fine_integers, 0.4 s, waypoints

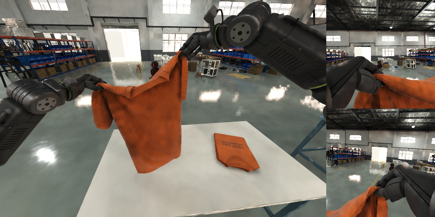R 592 -114 1606, 38 64 -67, 90 -11 41, 0, tips 13 37 105, 19 46 107, 4 44 106, -10 38 102, -23 40 92. L 594 193 1484, 54 -64 -55, -82 -25 -51, 0, tips 11 -42 101, 18 -48 105, 2 -49 106, -10 -41 103, -23 -43 92. Base. Head -5 30. Camera 145 -7 1635, 86 -7 -50, -9 -100 0
59227,-11420,160592,-18649,-19681,-11832,0,1303,3704,10482,1932,4617,10662,388,4432,10593,-1028,3792,10247,-2319,4000,9190,59430,19254,148409,19388,-18514,14296,0,1104,-4210,10069,1767,-4780,10528,192,-4910,10579,-1020,-4145,10260,-2317,-4301,9194,0,0,0,-860,5240

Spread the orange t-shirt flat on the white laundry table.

58030,-16387,158619,-18244,-21737,-12668,3,1823,7547,7907,1491,2113,9367,420,3121,9841,-1026,3861,10242,-2336,4024,9188,58262,18070,156449,18501,-21548,13025,0,1782,-6693,8377,1651,-2703,9503,403,-3683,9978,-1018,-4212,10252,-2310,-4297,9194,0,-11,0,-859,5239
